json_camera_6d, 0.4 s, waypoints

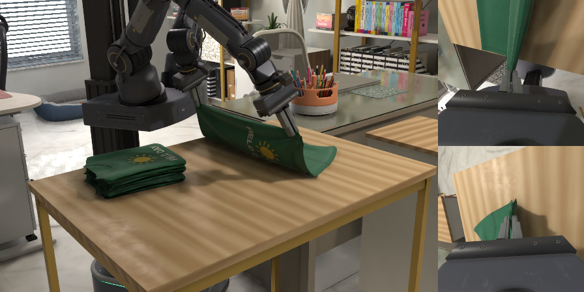R 191 -41 1346, 47 85 25, -73 53 -43, 4. L -68 -143 1671, 21 77 60, -73 53 -43, 4. Base. Camera 531, -3 -95 -32
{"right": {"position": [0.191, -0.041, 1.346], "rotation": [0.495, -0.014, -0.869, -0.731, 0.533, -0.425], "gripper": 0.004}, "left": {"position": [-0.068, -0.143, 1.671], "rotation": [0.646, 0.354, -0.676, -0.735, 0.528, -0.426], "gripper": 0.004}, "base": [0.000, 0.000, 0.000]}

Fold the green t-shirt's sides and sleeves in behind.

{"right": {"position": [0.166, -0.006, 1.336], "rotation": [0.494, -0.009, -0.869, -0.733, 0.534, -0.422], "gripper": 0.000}, "left": {"position": [-0.093, -0.108, 1.661], "rotation": [0.655, 0.382, -0.652, -0.733, 0.530, -0.427], "gripper": 0.000}, "base": [0.000, 0.000, 0.000]}
